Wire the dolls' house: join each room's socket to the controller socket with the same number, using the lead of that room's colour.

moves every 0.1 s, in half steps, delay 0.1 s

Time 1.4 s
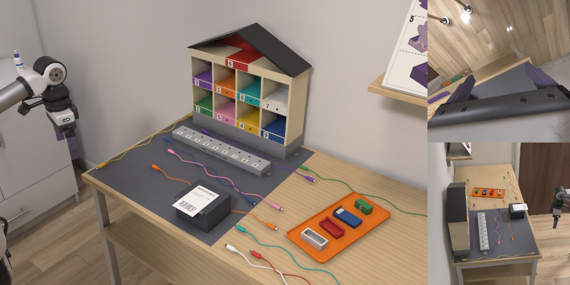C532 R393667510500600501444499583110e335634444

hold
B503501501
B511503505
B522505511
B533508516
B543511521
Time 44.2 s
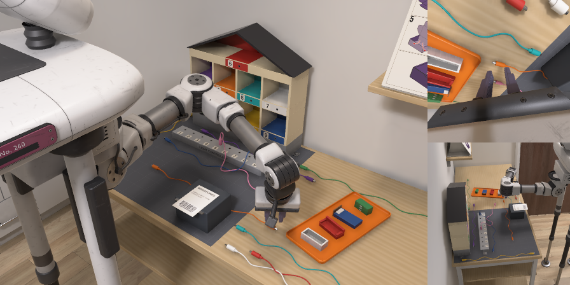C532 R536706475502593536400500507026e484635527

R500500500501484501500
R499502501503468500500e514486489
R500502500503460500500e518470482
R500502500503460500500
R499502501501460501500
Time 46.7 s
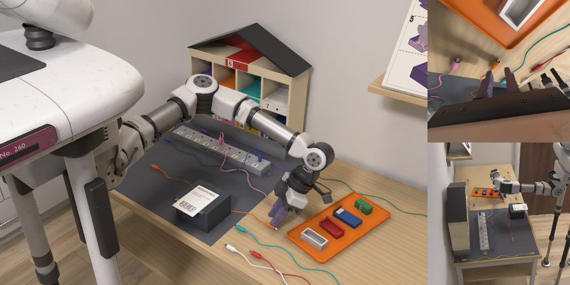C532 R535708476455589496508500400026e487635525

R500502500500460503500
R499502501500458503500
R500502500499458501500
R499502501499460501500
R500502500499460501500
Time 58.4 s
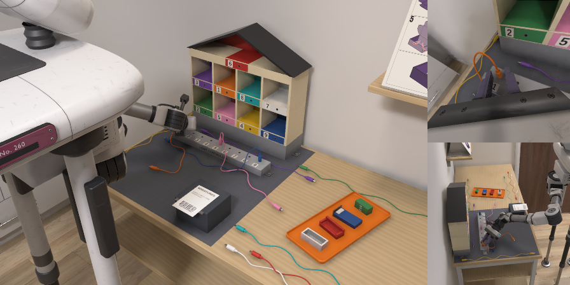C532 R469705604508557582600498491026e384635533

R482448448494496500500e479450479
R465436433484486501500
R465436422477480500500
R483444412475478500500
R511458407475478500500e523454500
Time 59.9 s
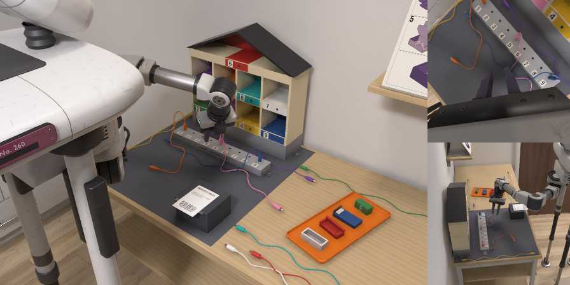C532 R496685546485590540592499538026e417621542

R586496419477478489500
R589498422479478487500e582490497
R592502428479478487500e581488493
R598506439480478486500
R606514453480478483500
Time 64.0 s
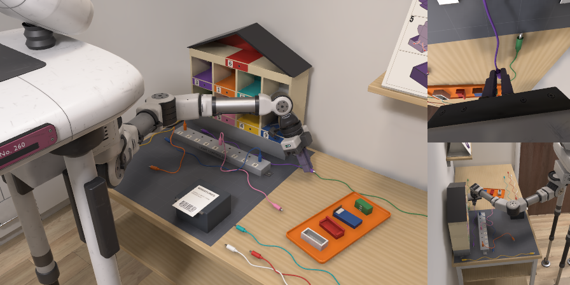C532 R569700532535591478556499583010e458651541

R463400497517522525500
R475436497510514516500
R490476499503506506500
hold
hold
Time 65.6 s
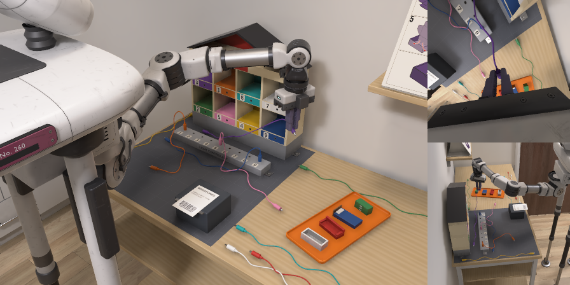C532 R553665530499600503590499544010e464622536

R459430499520532509500e480456494
R459426499521534507500
R458424500521534507500
R456420499520534506500
R453420499520534503500
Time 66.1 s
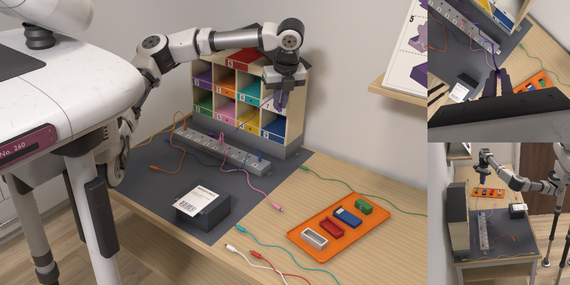C532 R541644530497597525599500512010e456606534

R451416499521534501500
R448410499521534501500
R446406497521534499500e439460490
R443404497520534497500e432468491
R441404497520532497500e431472490
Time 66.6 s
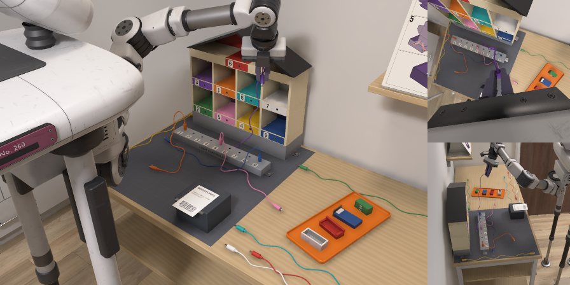C532 R527621530509590542598499481010e440595532

R436404496520530497500
R431406493518526496500
R425412490516522496500
R418420486510516496500
R410432480506510497500e438502491
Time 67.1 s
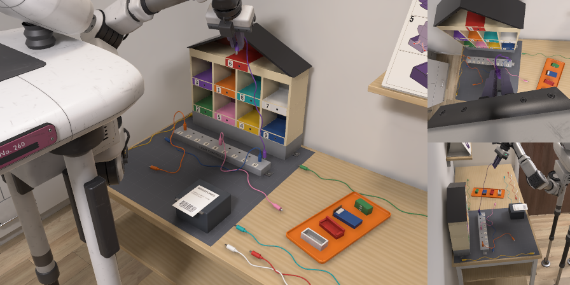C532 R509597528523582552591500459010e421591528

R401450474e435506491
R394472470e419502482
R391496467e405506473
R390518466e400520473
R395542477499496501500e400538479
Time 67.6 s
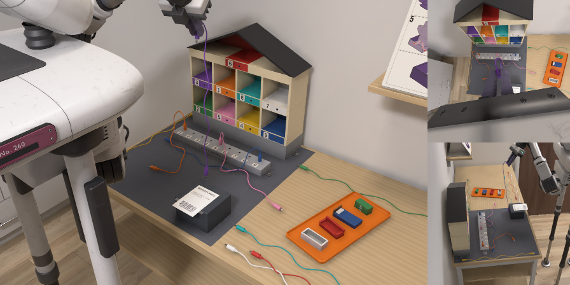C532 R482592520524581553591500458010e399593524

R401560491496494501500e397548476
R408574510492492503500e393554466
R417582524487492504500e387550443
R428588535487494504500e393544426
R436590541490496504500e401538415
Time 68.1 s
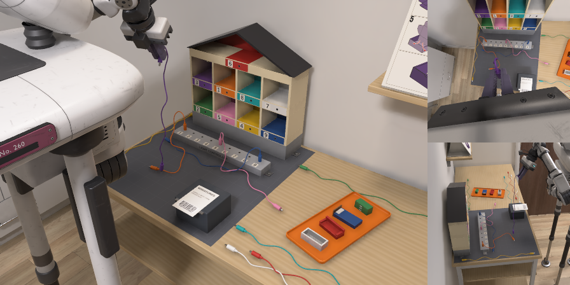C532 R459611524519585548593500463010e370606513

R445590547490500504500e415536418
R448590552490502504500e438552446
R455592557492506503500e452560463
R460592559494510503500e459558467
R463592559496512501500e469564477
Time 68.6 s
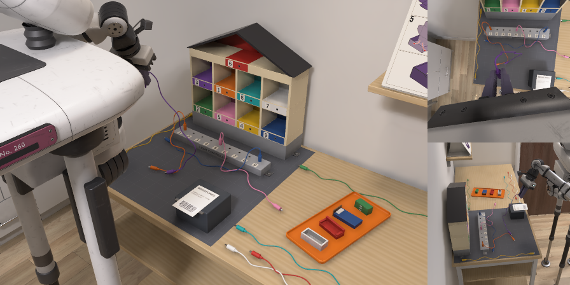C532 R447632537518589541592500460010e356616500

R469592562497514503500
R479594566499518501500
R489592568501522501500
R503590571504524499500
R517586574507524496500
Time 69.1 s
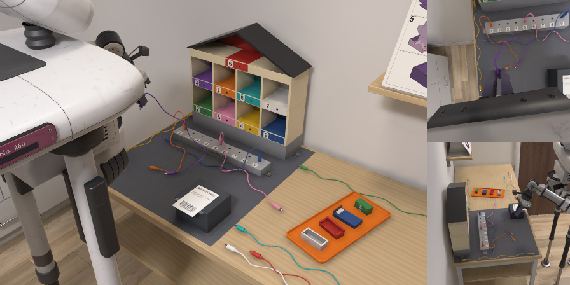C532 R442658555524590536583500444010e351639499

R537582576510526493500
R552574575516528490500
R565566571518528484500
R569560567521526482500
R565554562523524477500
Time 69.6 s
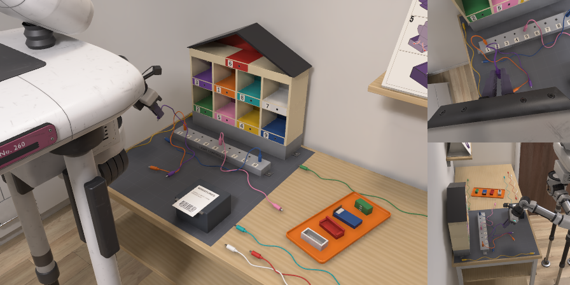C532 R455677573542582539567501426010e356659506

R559550557524524473500
R549546550524520470500
R544544544524518470500
R540544542523516469500
R537544540520512469500
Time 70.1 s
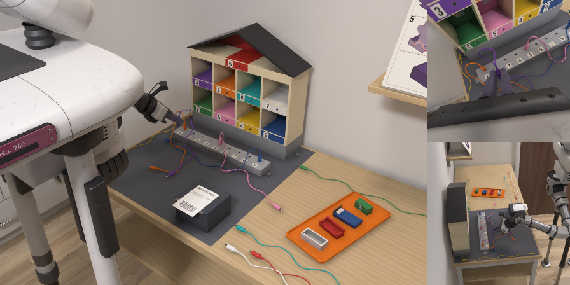C532 R468690586568559543553501415010e363682503

R530542535513508479500
R523536528
R514522517
hold
hold
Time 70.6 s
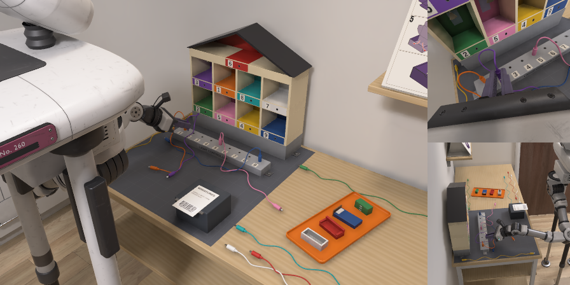C532 R473697592575550544550501413010e368690502

hold
hold
R528498497
R555500496
R562506494
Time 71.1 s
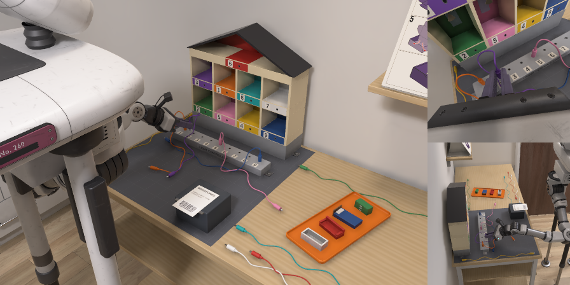C532 R476697591575550543550501413010e369690503

R548514494
R530518496501500499500
R513520499
R503518500
R500512500
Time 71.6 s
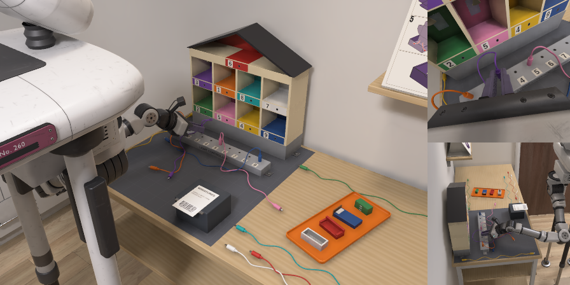C532 R485701590575549544550501413010e374693507

R500510500
R500512500
R500514500
R500514500
R500510500
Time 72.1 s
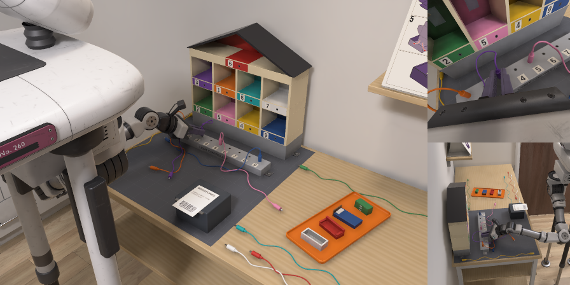C532 R485704590575549544550502413010e374694506

hold
hold
R500512500
R500518500
R500522500
R500524500
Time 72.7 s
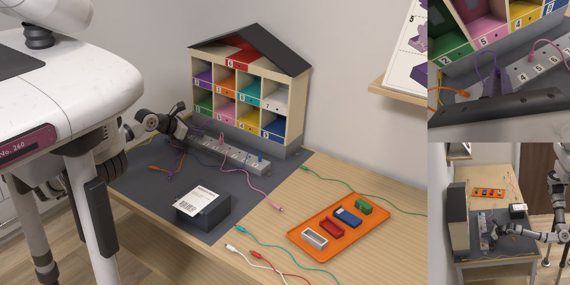C532 R485704590576548544550502413010e375695505

R500520500
hold
R501520499
hold
hold
R500508500
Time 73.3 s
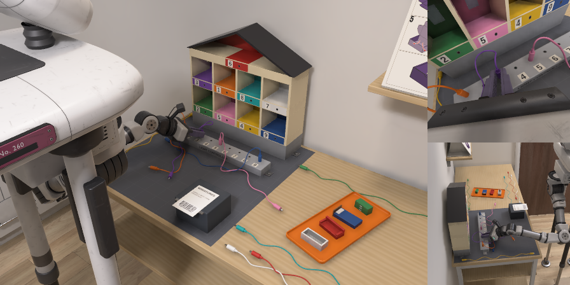C532 R485705590576547545550502413010e375696505

R500500500
R500496500
hold
hold
R499496499500500500516
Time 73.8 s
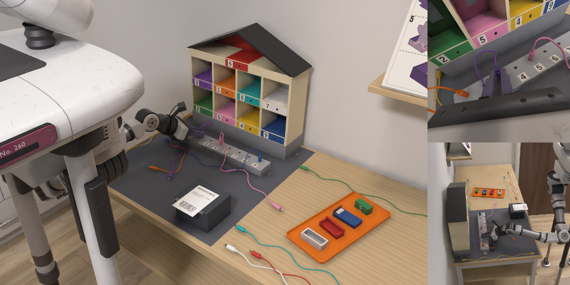C532 R485705590575550544550501413010e375695506

hold
hold
hold
R500500500
hold
R490492493
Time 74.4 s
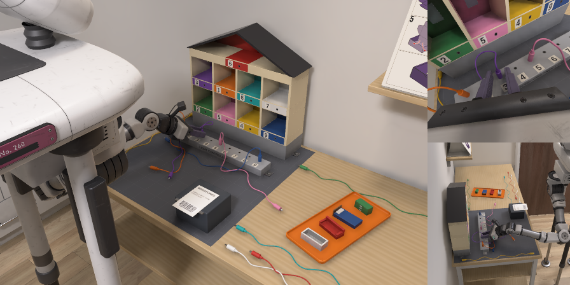C532 R485705590575550544550501413026e375694506

R470472482
R455454469497506506500
R449446458491516514500
R451446445489524523500
R458450432489528525500
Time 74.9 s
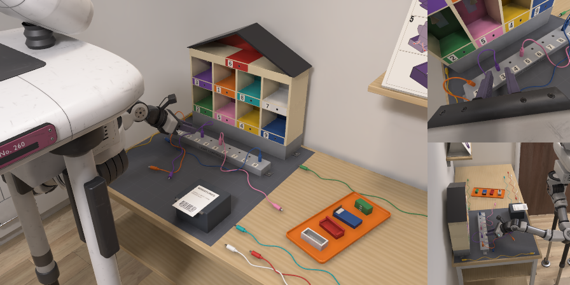C532 R476696583574556537544501410026e367688504

R476460422489528525500
R499472414490528527500
R516484408491528528500
R528494407491528528500
R535498408493526527500
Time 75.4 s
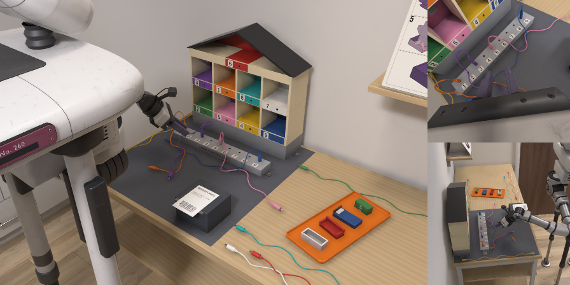C532 R473688562564575515521502402026e360670507

R538500411496526527500
R540502412497528528500e537450557
R540504412497528528500e547450561
R541504414499526527500e557452562
R540502412500526528500
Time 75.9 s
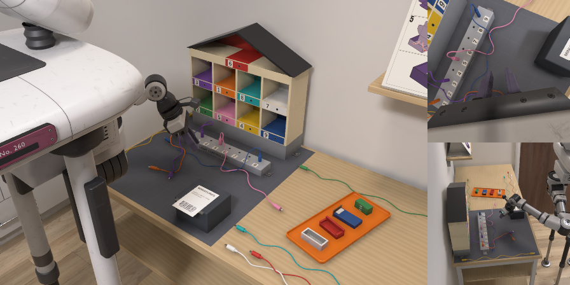C532 R483688539545589500497501400026e368656520

R540502412503526528500
R540502412504526527500
R540502412504526527500
R540502412504528527500
R541506414507528527500
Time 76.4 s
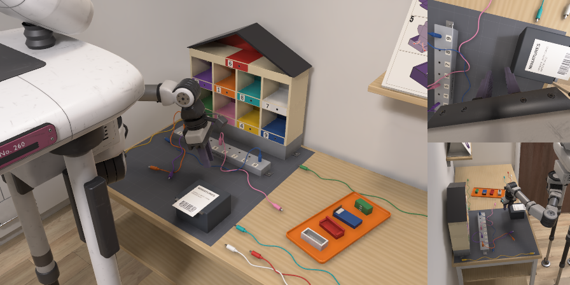C532 R494689513518598495471501404026e396639539

R540510412508526525500
R541514414511526525500
R541518414511526525500
R538526417511526525500
R537534418513526524500
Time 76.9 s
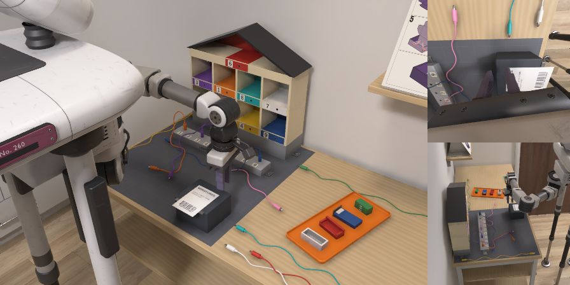C532 R503692493497600503451501413026e427630545

R534542424514526523500
R531546432514524520500e641510466
R521538451511518514500
R510520476
hold
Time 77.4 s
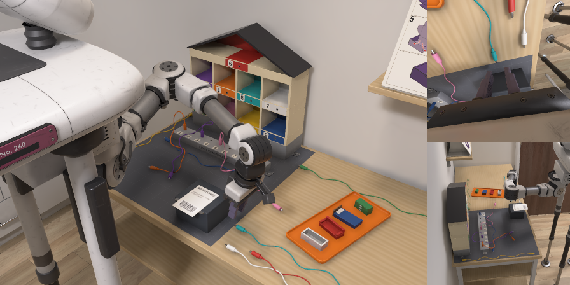C532 R510702476482597517435501424026e466629537

hold
hold
R504514499508500511500
R508528497518500524500
R513534496524498530500
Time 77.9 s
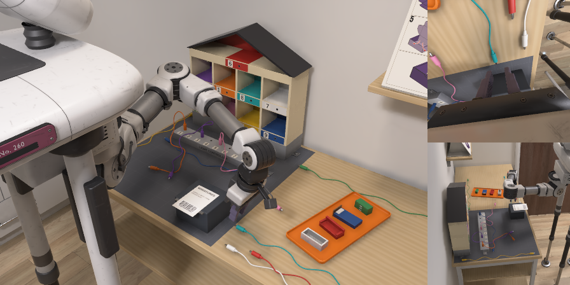C532 R510704476477595520435501424026e468629536

R510534496523498528500e583500448
R506534497521500524500e575488445
R506534500518500521500e559498455
R503528500e535512473
R501522501504500504500e516510487
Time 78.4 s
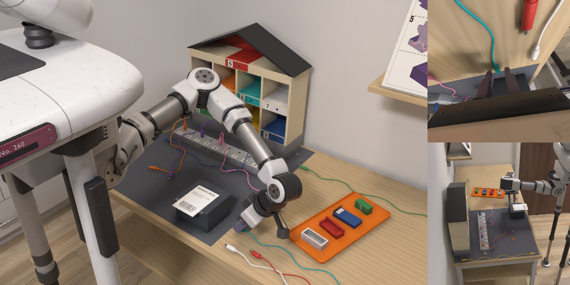C532 R513713476457582537436501423026e488629523

R500512500e504502496
Re501502499
hold
R500504500499500499474
hold
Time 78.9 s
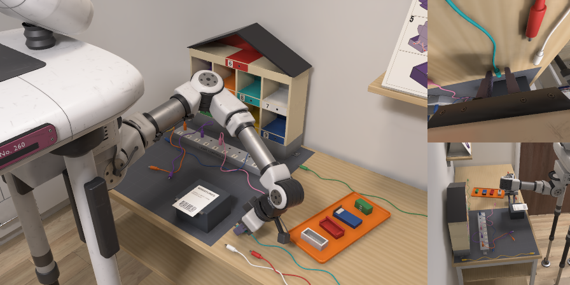C532 R513715476456582538436501423026e490631521

hold
hold
hold
hold
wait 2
R501480501e497474497
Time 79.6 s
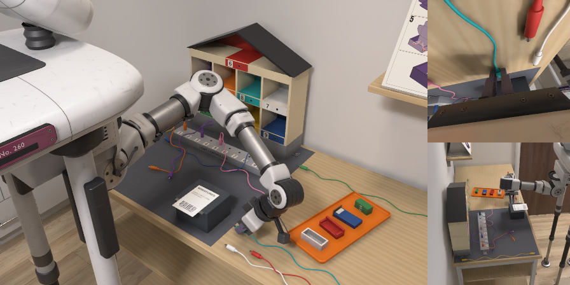C532 R513715476457582537436501423011e490631521

R500454503499498499500e487456501
R496422504493496493500e463438514
R490406510489494486500e435434531
R479402524486492480500e407438545
R467410541486492480500e384444551
